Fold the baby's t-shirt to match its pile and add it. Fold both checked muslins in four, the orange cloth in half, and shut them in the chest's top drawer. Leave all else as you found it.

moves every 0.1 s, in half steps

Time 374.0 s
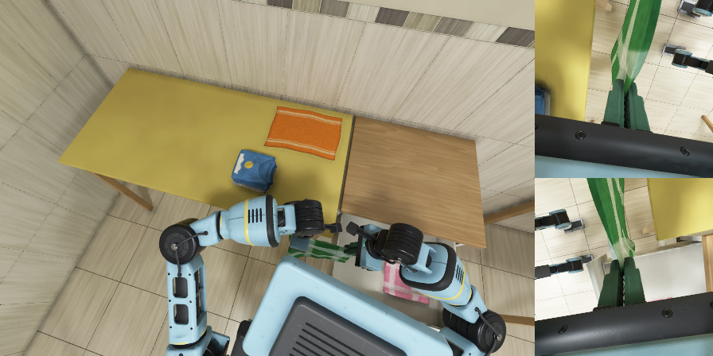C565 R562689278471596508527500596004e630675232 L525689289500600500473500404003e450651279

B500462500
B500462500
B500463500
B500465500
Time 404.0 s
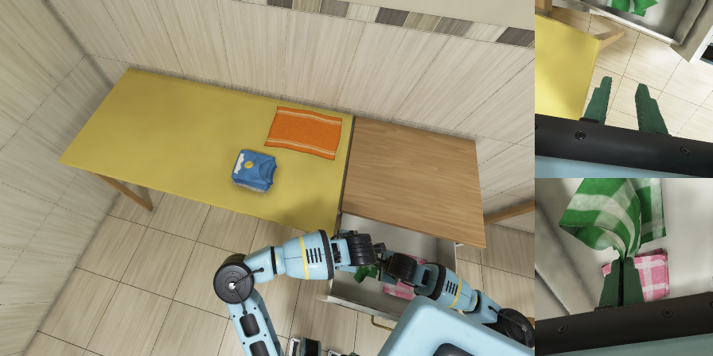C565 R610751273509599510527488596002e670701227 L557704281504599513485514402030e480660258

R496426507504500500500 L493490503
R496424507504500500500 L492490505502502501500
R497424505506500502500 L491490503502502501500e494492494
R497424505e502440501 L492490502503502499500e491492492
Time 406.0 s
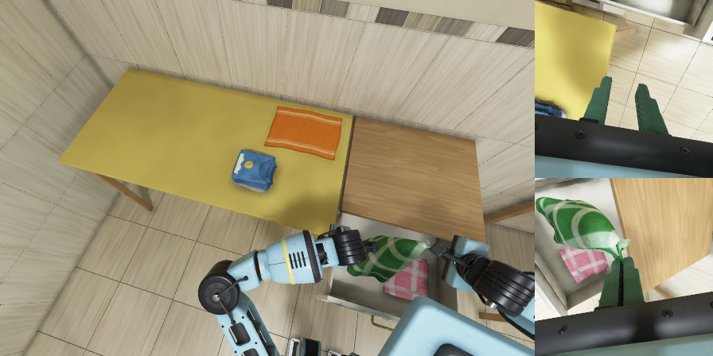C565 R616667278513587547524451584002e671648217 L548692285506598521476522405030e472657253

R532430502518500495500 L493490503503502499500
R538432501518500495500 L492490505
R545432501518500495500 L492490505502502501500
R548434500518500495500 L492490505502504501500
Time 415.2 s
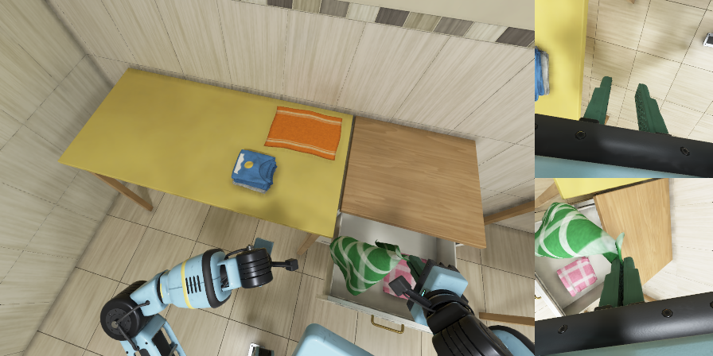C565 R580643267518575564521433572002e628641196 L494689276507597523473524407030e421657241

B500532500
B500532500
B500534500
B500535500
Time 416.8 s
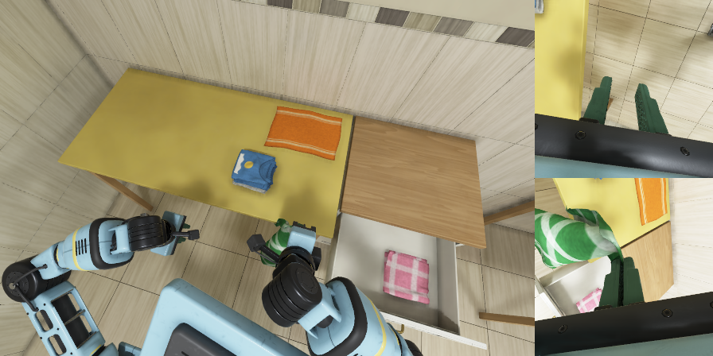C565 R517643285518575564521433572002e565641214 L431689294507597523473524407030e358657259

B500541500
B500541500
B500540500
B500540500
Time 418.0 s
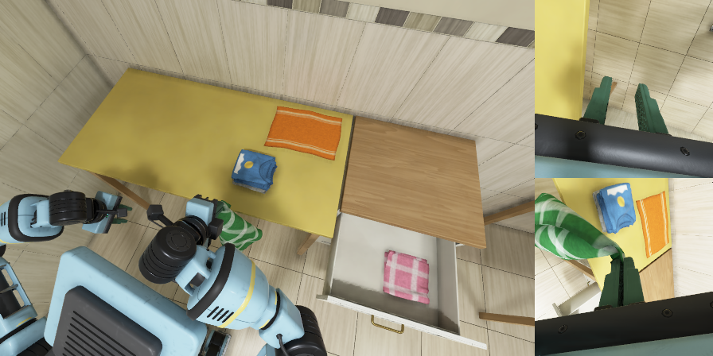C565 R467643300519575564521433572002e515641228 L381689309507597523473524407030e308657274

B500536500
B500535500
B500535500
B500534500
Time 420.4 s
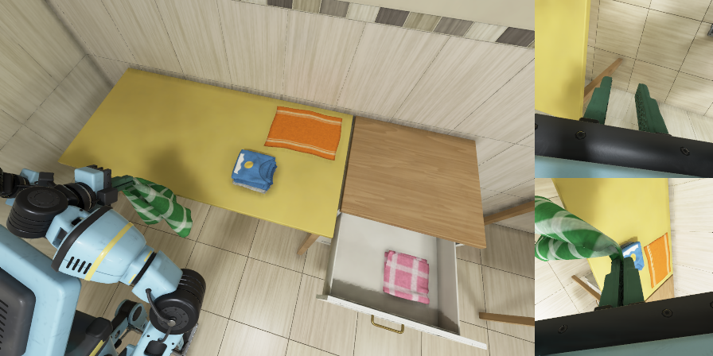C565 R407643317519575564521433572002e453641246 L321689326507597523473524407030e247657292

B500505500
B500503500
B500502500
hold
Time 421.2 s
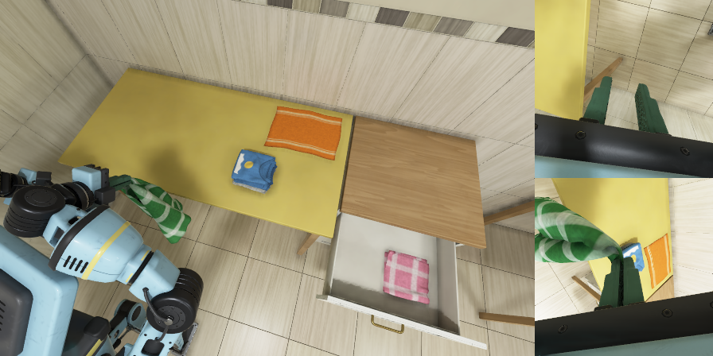C565 R406643318519575564521433572002e451641247 L320689326507597523473524407030e245657293

hold
hold
hold
hold
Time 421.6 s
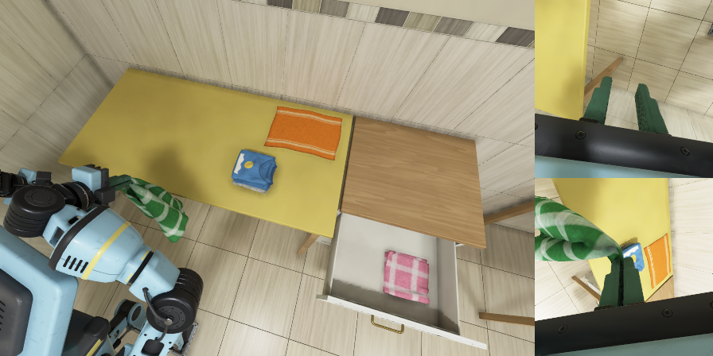C565 R406643318519575564521433572002e451641247 L320689326507597523473524407030e245657293

hold
hold
hold
hold
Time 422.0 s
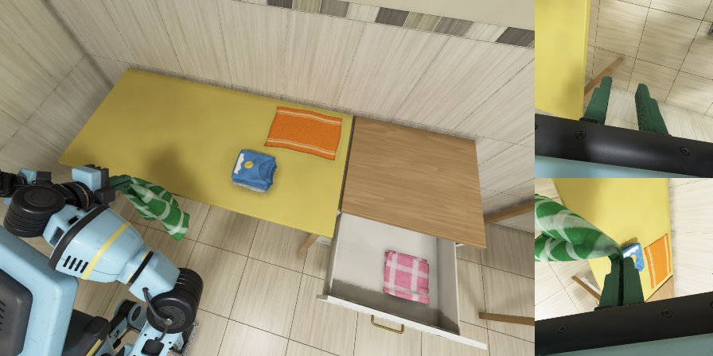C565 R406643318519575564521433572002e451641247 L320689326507597523473524407030e245657293

hold
hold
hold
hold
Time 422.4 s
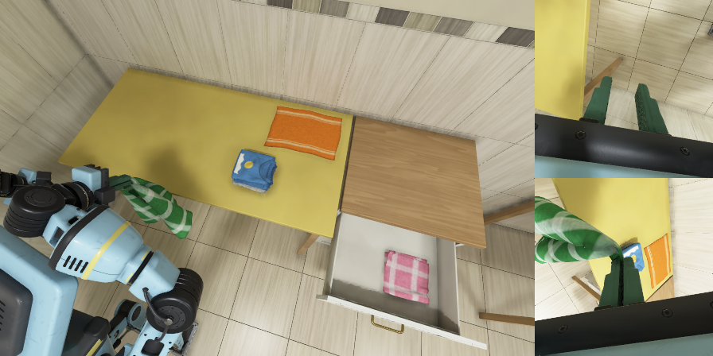C565 R406643318519575564521433572002e451641247 L320689326507597523473524407030e245657293

hold
hold
hold
hold
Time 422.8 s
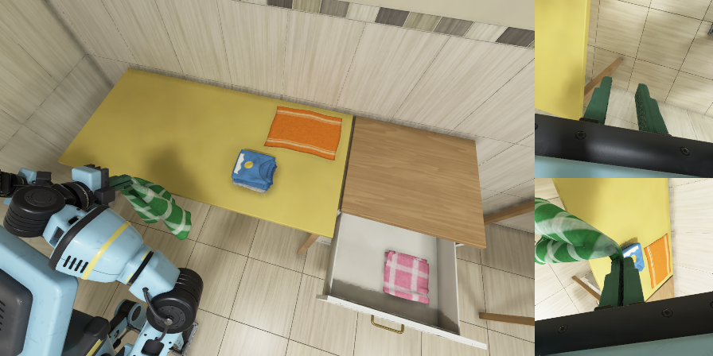C565 R406643318519575564521433572002e451641247 L320689326507597523473524407030e245657293

hold
hold
hold
hold
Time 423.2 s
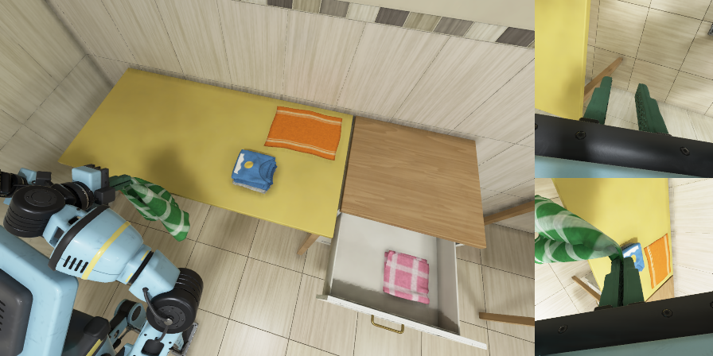C565 R406643318519575564521433572002e451641247 L320689326507597523473524407030e245657293

hold
hold
hold
hold
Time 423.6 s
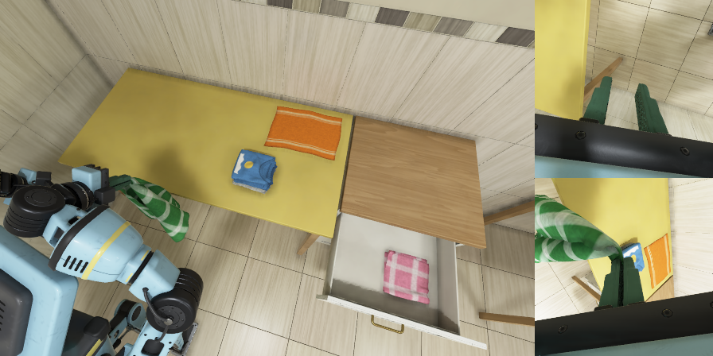C565 R406643318519575564521433572002e451641247 L320689326507597523473524407030e245657293

hold
hold
hold
hold
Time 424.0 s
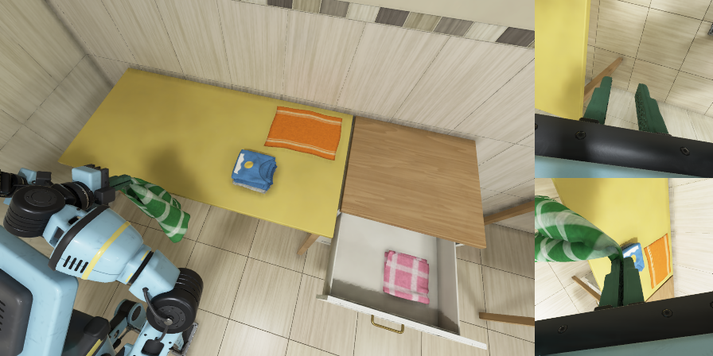C565 R406643318519575564521433572002e451641247 L320689326507597523473524407030e245657293

hold
hold
hold
hold
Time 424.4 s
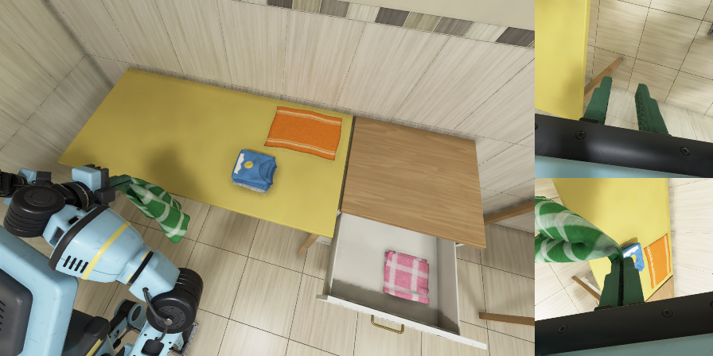C565 R406643318519575564521433572002e451641247 L320689326507597523473524407030e245657293

hold
hold
hold
hold
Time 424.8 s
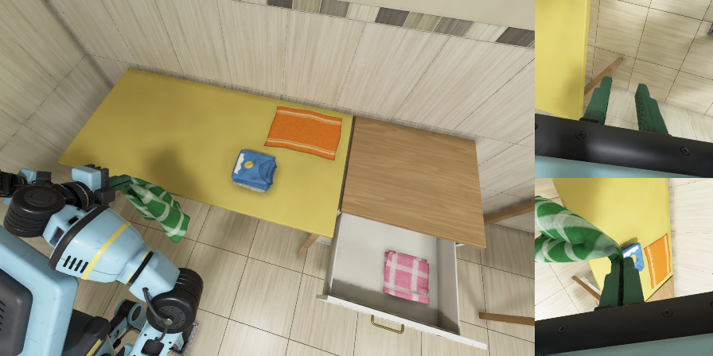C565 R406643318519575564521433572002e451641247 L320689326507597523473524407030e245657293

hold
hold
hold
hold
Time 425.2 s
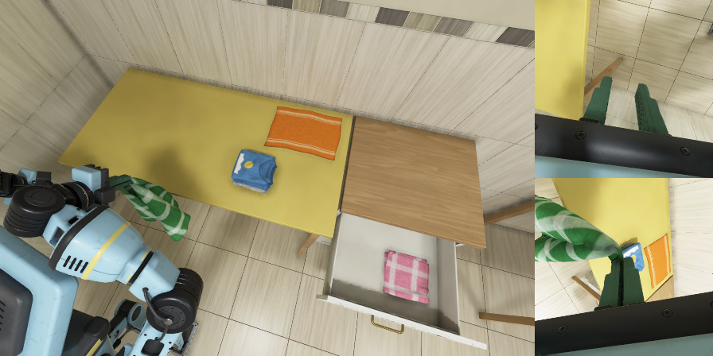C565 R406643318519575564521433572002e451641247 L320689326507597523473524407030e245657293

hold
hold
hold
hold
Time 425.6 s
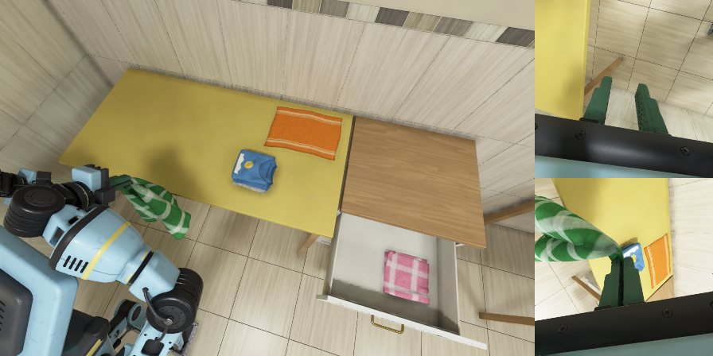C565 R406643318519575564521433572002e451641247 L320689326507597523473524407030e245657293

hold
hold
hold
hold
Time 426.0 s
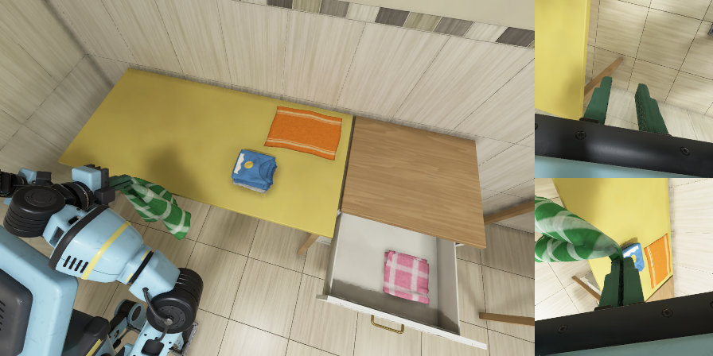C565 R406643318519575564521433572002e451641247 L320689326507597523473524407030e245657293

hold
hold
hold
hold
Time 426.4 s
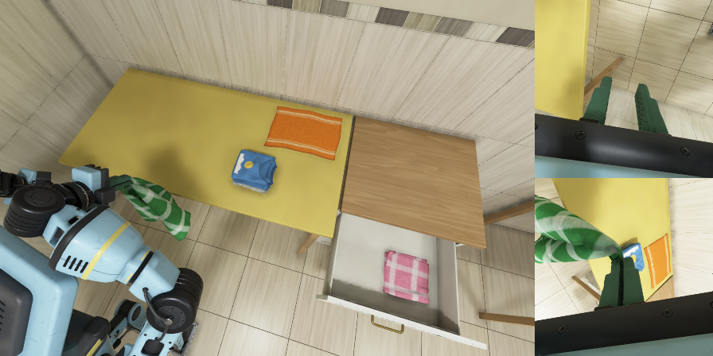C565 R406643318519575564521433572002e451641247 L320689326507597523473524407030e245657293

hold
hold
hold
hold
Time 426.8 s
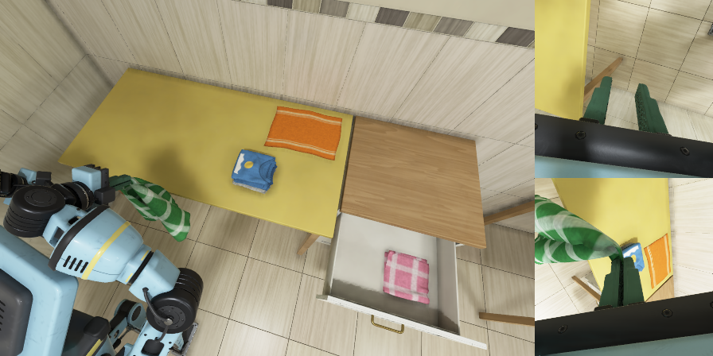C565 R406643318519575564521433572002e451641247 L320689326507597523473524407030e245657293

hold
hold
hold
hold
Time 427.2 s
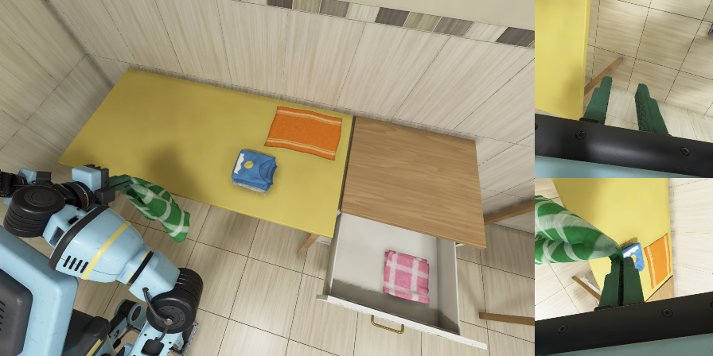C565 R406643318519575564521433572002e451641247 L320689326507597523473524407030e245657293

hold
hold
hold
hold
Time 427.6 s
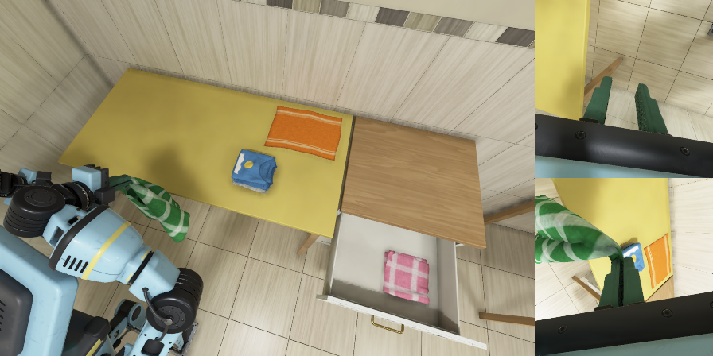C565 R406643318519575564521433572002e451641247 L320689326507597523473524407030e245657293

hold
hold
hold
hold
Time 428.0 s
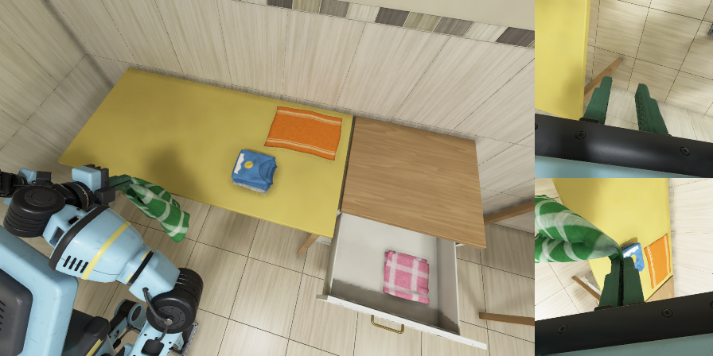C565 R406643318519575564521433572002e451641247 L320689326507597523473524407030e245657293

hold
hold
hold
hold
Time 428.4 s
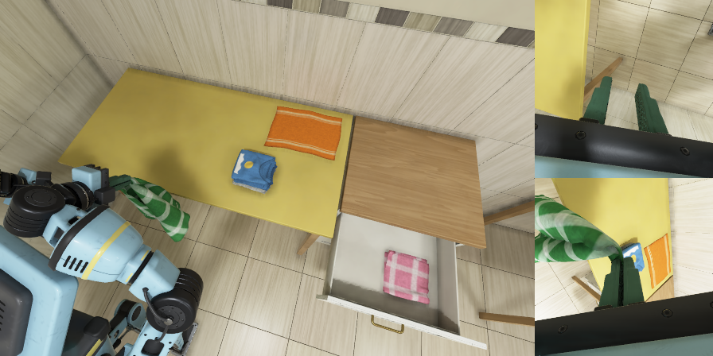C565 R406643318519575564521433572002e451641247 L320689326507597523473524407030e245657293

hold
hold
hold
hold
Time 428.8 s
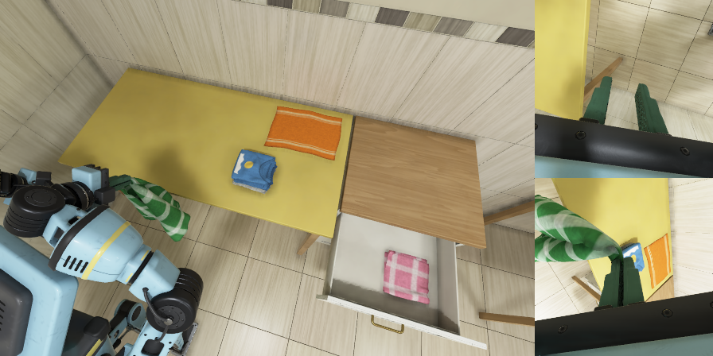C565 R406643318519575564521433572002e451641247 L320689326507597523473524407030e245657293

hold
hold
hold
hold
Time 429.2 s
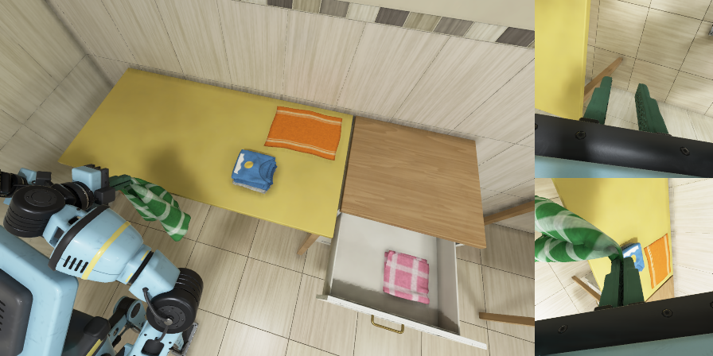C565 R406643318519575564521433572002e451641247 L320689326507597523473524407030e245657293

hold
hold
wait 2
B503500500
B511500500
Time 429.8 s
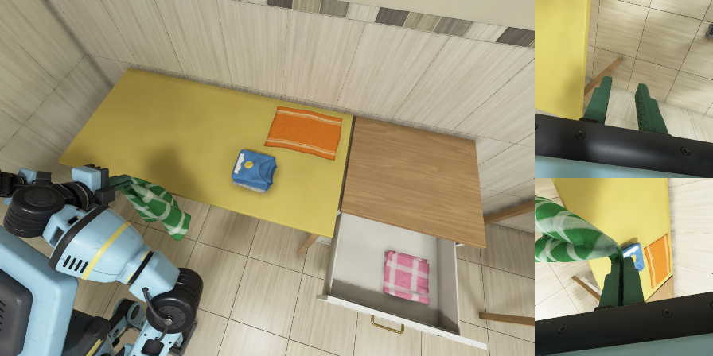C565 R406643318519574564521433572002e452641247 L320689327507597523473524407030e245657293

B521501500
B530501500
B539501500
B547502500
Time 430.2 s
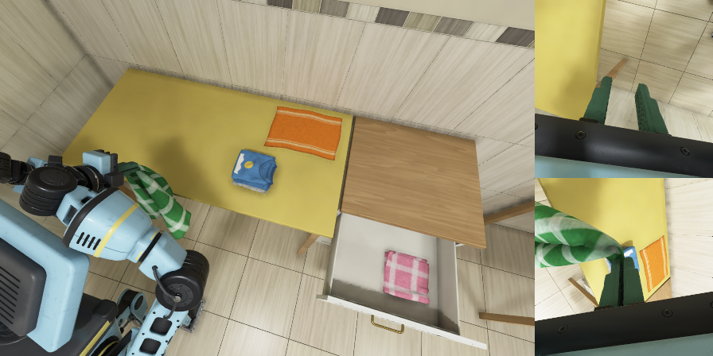C565 R409643329519574564521433571002e455641259 L323689338507597523473524407030e248657305

B554502500
B559502500
B564502500
B566502500
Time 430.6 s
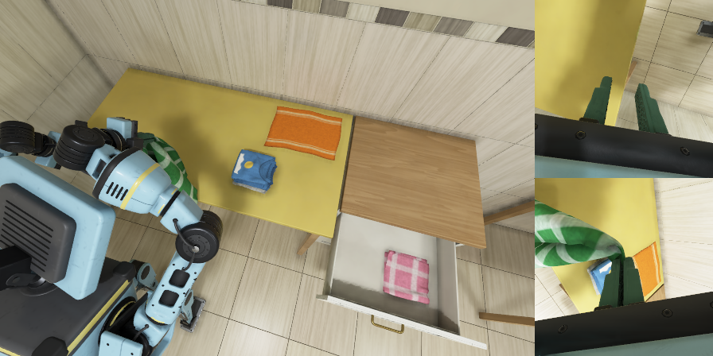C565 R415643355519574564521433572002e461641284 L329689364507597523473524407030e254657330

B567502501
B567502501
B566502500
B562502500
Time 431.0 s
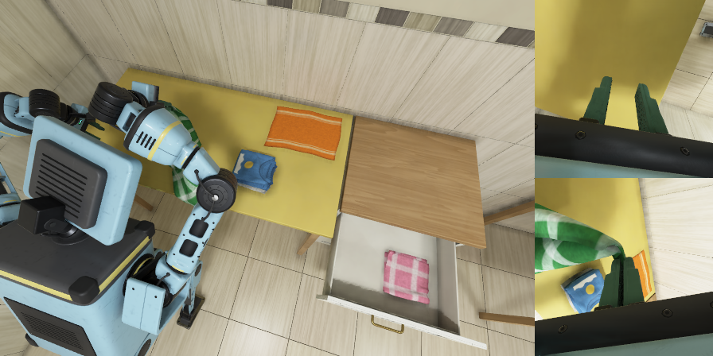C565 R423643384519575564521433572002e468641313 L337689392507597523473524407030e262657359

B558502500
B552501500
B545501500
B537501500
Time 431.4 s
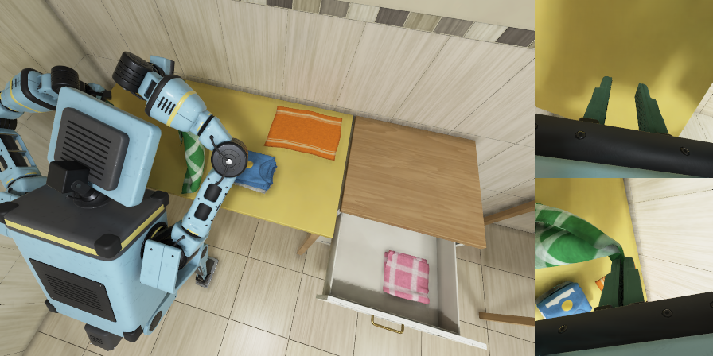C565 R429643407518575564521434572002e474641335 L343689415507597523473524407030e268657381

B529501500
B519501500
B509501500
hold
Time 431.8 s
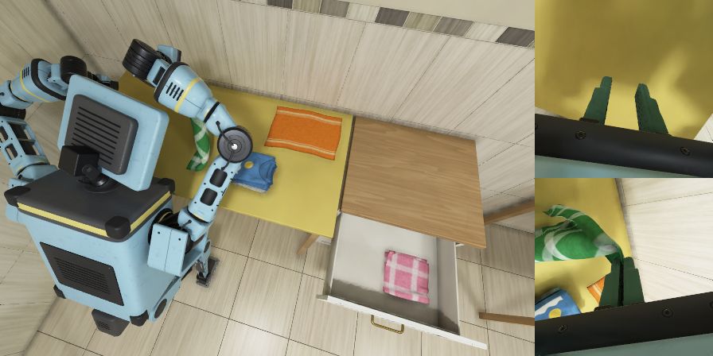C565 R431643416518575564521434572002e477641344 L345689425507597523473524407030e270657390

hold
hold
hold
hold
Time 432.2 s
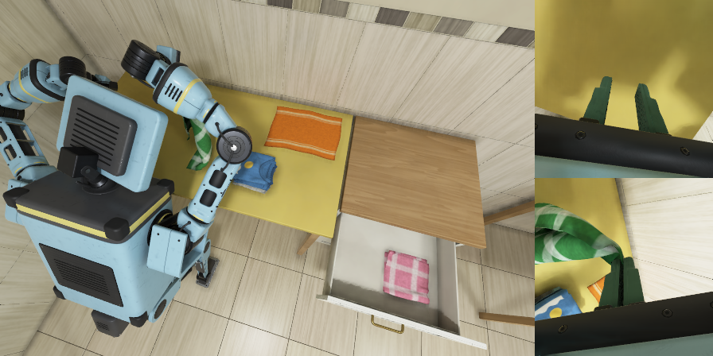C565 R431643415519575564521433572002e476641344 L345689424507597523473524407030e270657390

hold
hold
hold
hold
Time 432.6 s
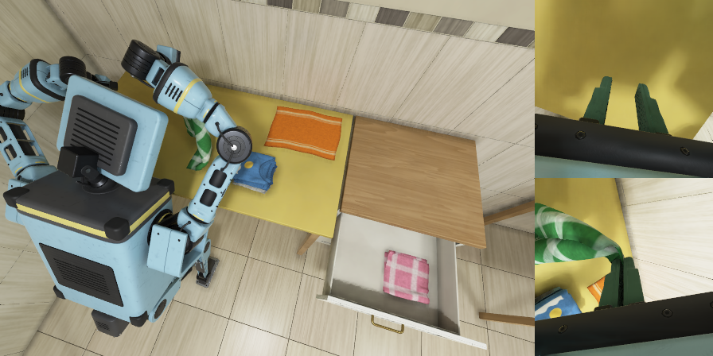C565 R431643415519575564521433572002e476641344 L345689424507597523473524407030e270657390

hold
hold
hold
hold
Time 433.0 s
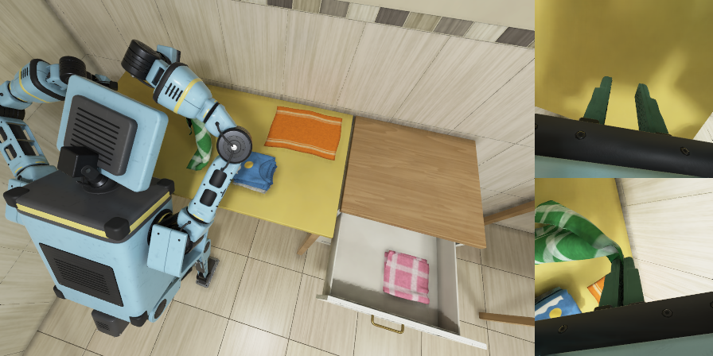C565 R431643415519575564521433572002e476641344 L345689424507597523473524407030e270657390

hold
hold
hold
hold
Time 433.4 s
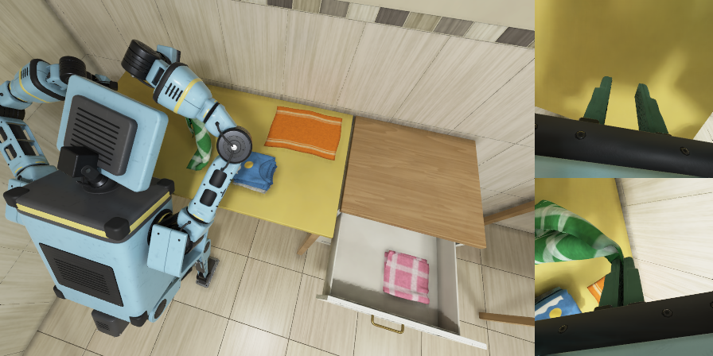C565 R431643415519575564521433572002e476641344 L345689424507597523473524407030e270657390

hold
hold
hold
hold
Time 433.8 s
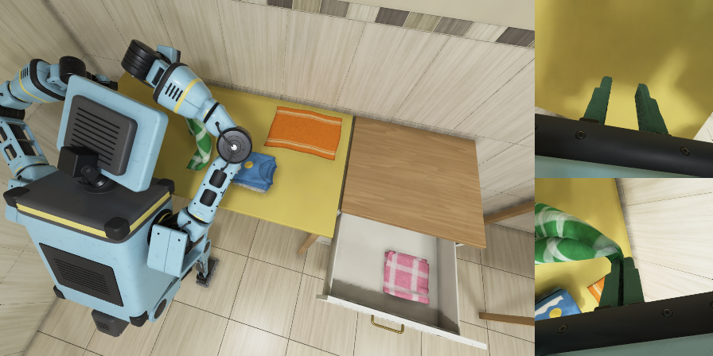C565 R431643415519575564521433572002e476641344 L345689424507597523473524407030e270657390

hold
hold
hold
hold
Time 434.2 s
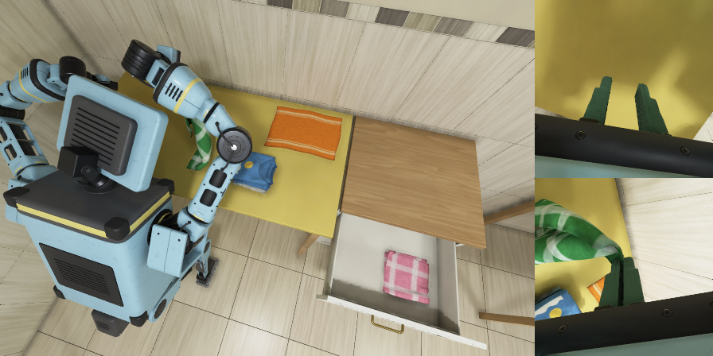C565 R431643415519575564521433572002e476641344 L345689424507597523473524407030e270657390

hold
hold
hold
hold
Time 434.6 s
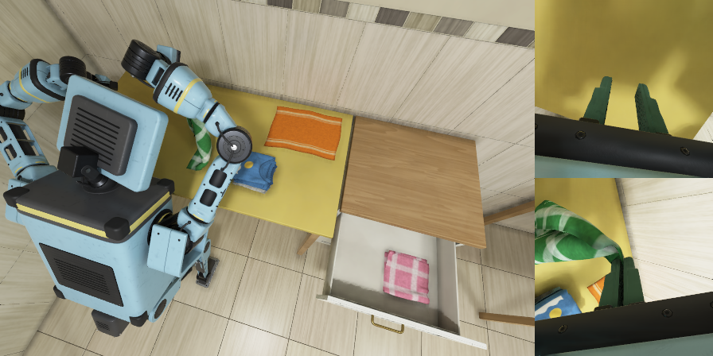C565 R431643415519575564521433572002e476641344 L345689424507597523473524407030e270657390

hold
hold
hold
hold
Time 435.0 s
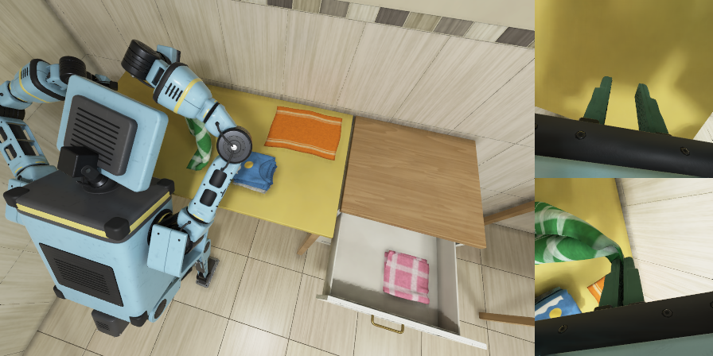C565 R431643415519575564521433572002e476641344 L345689424507597523473524407030e270657390

hold
hold
hold
hold
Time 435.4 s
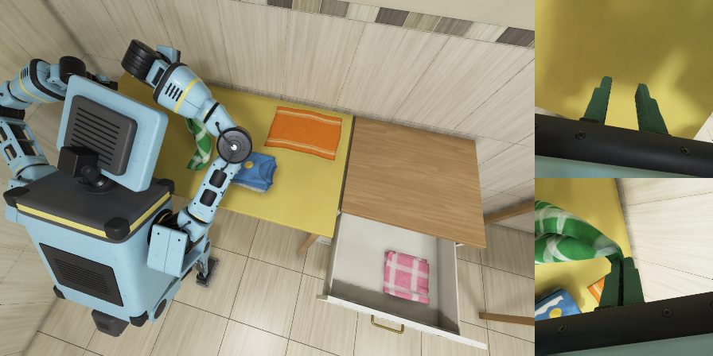C565 R431643415519575564521433572002e476641344 L345689424507597523473524407030e270657390

hold
hold
hold
hold
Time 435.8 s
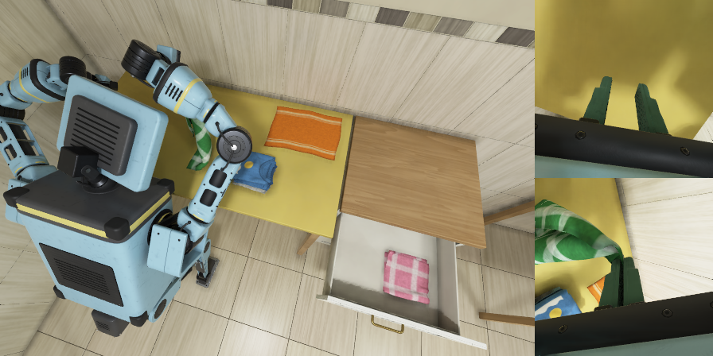C565 R431643415519575564521433572002e476641344 L345689424507597523473524407030e270657390

hold
hold
R476502504501500503500
R453504510500498504500
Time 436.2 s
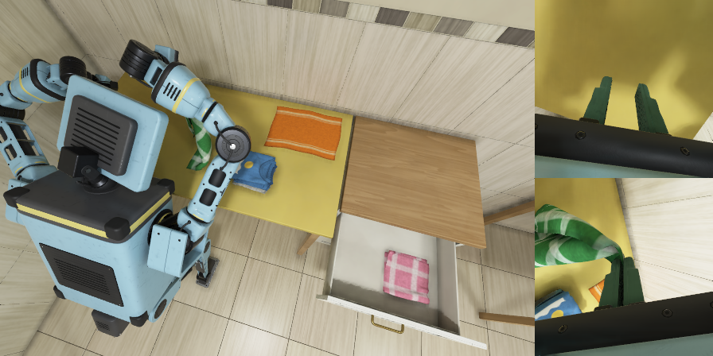C565 R427643416517575564521434572002e475641345 L345689424507597523473524407030e270657390

R445508512498498506500
R449510512498498506500
R456512509500498507500
R460516510500498507500
